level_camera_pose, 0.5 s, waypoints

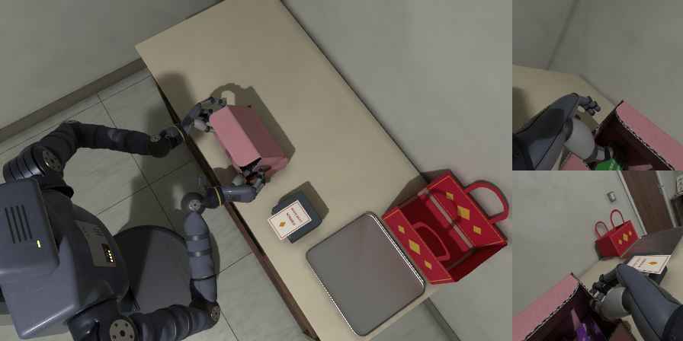R 7 1150 390, 49 30 82, 87 -14 -47, 2, tips 15 37 124, 24 56 126, 5 52 126, -10 43 56, -22 42 51. L -106 1152 570, 95 32 7, 2 14 -99, 70, tips 15 -4 125, 24 -90 126, 7 -89 125, -10 -40 66, -21 -39 59. Base. Camera 2054, 0 95 32, 100 0 0
R502788347549530582587486453002t500500500i500500500m500500500r500500500l500500500 L473788392595532507502514401070t500500500i500500500m500500500r500500500l500500500 B500500500

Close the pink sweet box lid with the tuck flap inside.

R502789348547532582588487455000t500515495i497490496m500489494 L463779398584552489476519405071r500499500 B499500500
